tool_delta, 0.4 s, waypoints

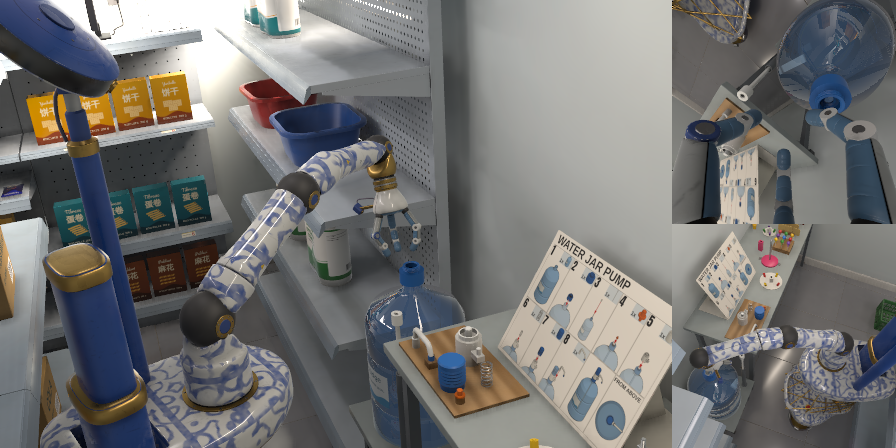R 79 864 1752, 13 93 -33, 83 8 55, 57, tips 0 -37 147, 32 18 147, -32 18 146. Camera 1001, -4 41 91, 100 9 0

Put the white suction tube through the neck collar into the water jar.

R482458509500466443499t500500499i500500500m500500500
